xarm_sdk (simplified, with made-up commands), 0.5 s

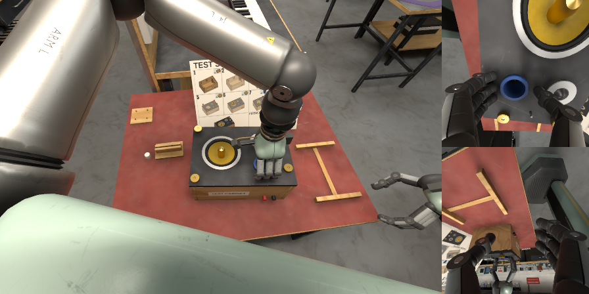R 363 -371 963, -6 57 -82, -99 -11 0, 70, tips 0 -45 145, 23 44 147, 0 43 147, -23 43 147. L 408 -44 964, -1 -2 -100, 96 29 -1, 63, tips 0 41 145, 23 -40 146, 0 -40 146, -23 -40 146. Base. Camera 121 13 1472, 52 12 -85, 23 -97 0
right.set_servo_cartesian([362.8, -370.8, 963.3, -179.7, 34.9, -83.3])
right.set_gripper_position(473)
right.move_thumb(0.0, -44.7, 144.9)
right.move_index(23.0, 43.6, 146.5)
right.move_middle(0.0, 43.2, 146.8)
right.move_ring(-23.0, 43.2, 146.6)
left.set_servo_cartesian([408.2, -44.3, 963.6, -179.3, 0.9, 106.7])
left.set_gripper_position(425)
left.move_thumb(0.0, 40.9, 144.6)
left.move_index(23.0, -39.6, 146.0)
left.move_middle(0.0, -39.9, 146.4)
left.move_ring(-23.0, -39.6, 146.5)
base.move(0.0, 0.0, 0.0)

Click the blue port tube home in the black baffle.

right.set_servo_cartesian([362.7, -370.8, 963.4, -179.6, 34.9, -83.3])
right.set_gripper_position(478)
right.move_thumb(0.0, -44.6, 145.4)
right.move_index(23.0, 43.2, 146.5)
right.move_middle(0.0, 43.3, 146.8)
right.move_ring(-23.0, 43.7, 146.6)
left.set_servo_cartesian([417.2, -41.7, 977.7, -180.1, -0.3, 106.3])
left.set_gripper_position(426)
left.move_thumb(0.0, 41.6, 144.5)
left.move_index(23.0, -39.9, 145.9)
left.move_middle(0.0, -39.7, 146.4)
left.move_ring(-23.0, -40.3, 146.4)
base.move(0.0, -0.1, 0.0)
